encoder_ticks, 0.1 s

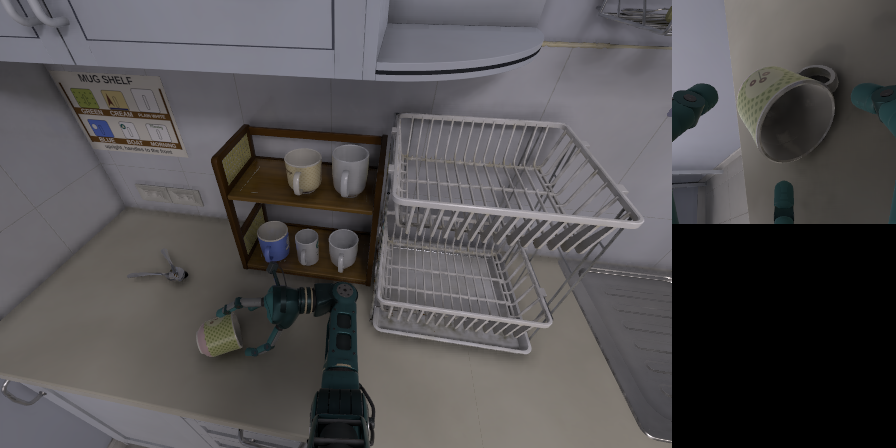R joints 3 28 60 100 -101 86, 505 209 74, -7 87 -49, 11 -48 -87, 113, tips 0 -64 153, 57 33 153, -56 32 152. Torso joints 672. Base. Head -1 41. Camera 114 -3 725, 75 -2 -66, -2 -100 0
2085,2364,2730,3190,901,3025,113,0,-64,153,57,33,153,-56,32,152,672,0,0,2048,2033,2519

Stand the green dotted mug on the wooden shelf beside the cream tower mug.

2053,2369,2689,3185,923,2990,113,0,-64,153,56,32,153,-57,32,152,672,0,0,2048,2033,2519
